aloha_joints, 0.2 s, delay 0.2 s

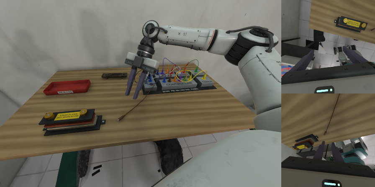R joints 106 49 -100 89 -49 84 95, 451 -162 143, -21 48 -85, -84 -54 -9, 30. L joints -19 136 36 92 133 -96 27, 410 326 287, 0 0 -100, 0 -100 0, 128. Torso joints 323. Base. Head -29 42. Camera 143 -40 440, 66 -36 -66, -48 -88 0
[-0.328, 2.372, 0.634, 1.613, 2.329, -1.673, 0.475, 1.00, 1.852, 0.849, -1.738, 1.551, -0.857, 1.470, 1.652, 0.23, 0.323, 0.000, 0.000, 0.000, -0.498, 0.726]

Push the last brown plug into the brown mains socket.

[-0.328, 2.371, 0.634, 1.613, 2.330, -1.673, 0.475, 1.00, 1.639, 0.766, -1.735, 1.446, -0.740, 1.340, 1.641, 0.23, 0.323, 0.000, 0.000, 0.000, -0.498, 0.726]
